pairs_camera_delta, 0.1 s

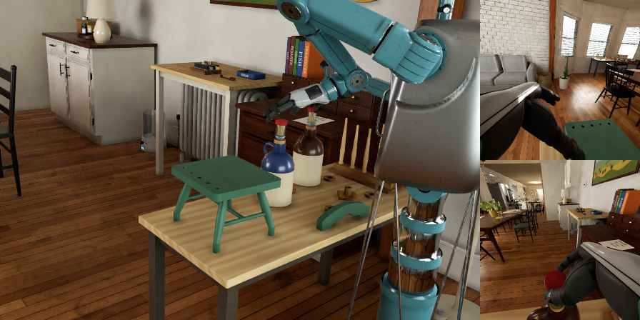R 304 -213 2010, -69 72 5, -27 -33 90, 26, tips 16 18 124, 16 72 126, 6 45 65. L 117 -132 1395, -59 48 65, 68 -15 72, 96, tips 15 12 123, 21 -106 124, 4 -106 125. Base. Camera 763, 5 -94 -33

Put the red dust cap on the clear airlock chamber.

R: position x=+0 y=+2 z=+1 grip=-16 thumb thumb_x=+1 thumb_y=+5 thumb_z=+0 index index_x=+1 index_y=-5 index_z=-1 middle middle_x=+0 middle_y=+0 middle_z=+0 | L: position x=+0 y=+0 z=+0
